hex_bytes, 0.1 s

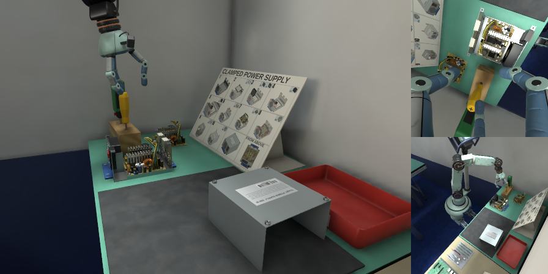R -225 104 790, 21 97 9, -95 23 -23, 75, tips 0 -46 147, 39 23 146, -40 23 147. Base. Camera 330, 0 31 95, 100 -1 0

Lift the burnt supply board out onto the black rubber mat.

8B37E28E885B7E978D791800800800800800800800800800800800800
